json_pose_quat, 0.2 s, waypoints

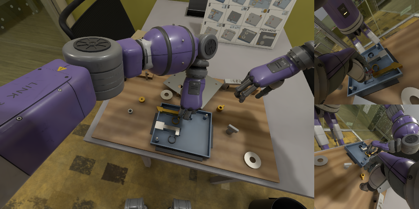R 440 -308 868, 0 0 -100, -11 99 0, 46, tips 15 16 124, 24 77 126, 6 77 125, -10 40 66. L 418 -95 802, -1 0 -100, 99 -14 -1, 9, tips 15 -33 124, 24 -57 126, 7 -56 125, -10 -42 56. Base. Head 0 58. Camera 170 0 1246, 53 0 -85, 0 -100 0
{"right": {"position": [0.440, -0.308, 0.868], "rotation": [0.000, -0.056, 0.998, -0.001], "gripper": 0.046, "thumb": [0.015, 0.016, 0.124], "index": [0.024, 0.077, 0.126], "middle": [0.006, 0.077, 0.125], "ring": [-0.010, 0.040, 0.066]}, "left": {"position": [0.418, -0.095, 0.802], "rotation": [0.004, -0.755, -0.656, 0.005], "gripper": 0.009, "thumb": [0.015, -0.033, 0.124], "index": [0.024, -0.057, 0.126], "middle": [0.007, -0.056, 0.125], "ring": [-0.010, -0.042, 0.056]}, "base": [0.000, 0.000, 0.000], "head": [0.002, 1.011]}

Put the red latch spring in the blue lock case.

{"right": {"position": [0.440, -0.307, 0.869], "rotation": [0.000, -0.057, 0.998, 0.000]}, "left": {"position": [0.418, -0.110, 0.793], "rotation": [0.001, -0.797, -0.605, 0.000], "gripper": 0.000, "thumb": [0.016, -0.045, 0.121], "index": [0.022, -0.051, 0.123], "middle": [0.006, -0.051, 0.122], "ring": [-0.010, -0.042, 0.057]}}
